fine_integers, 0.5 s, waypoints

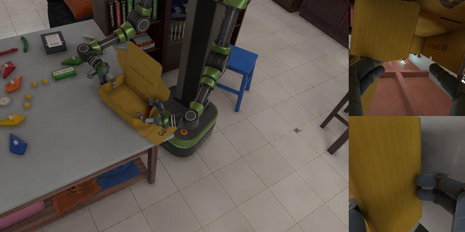R 539 -132 802, 2 66 -75, -2 -75 -66, 18, tips 0 -15 130, 12 20 128, -12 20 128. L 545 109 839, -1 -99 -13, 99 1 -12, 69, tips 0 45 145, 12 -40 147, -12 -43 146. Base. Camera 1216 702 1886, -54 -34 -77, -62 78 9
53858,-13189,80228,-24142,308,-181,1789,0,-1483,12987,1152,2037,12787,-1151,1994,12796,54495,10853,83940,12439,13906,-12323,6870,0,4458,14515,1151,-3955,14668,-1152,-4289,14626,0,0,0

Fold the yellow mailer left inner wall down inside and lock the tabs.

53367,-13241,78526,-24743,216,-58,0,0,-525,12297,1151,638,12570,-1152,633,12545,54305,10657,83341,12493,13817,-12277,6907,0,4443,14567,1152,-3944,14767,-1151,-4327,14627,-9,-9,1
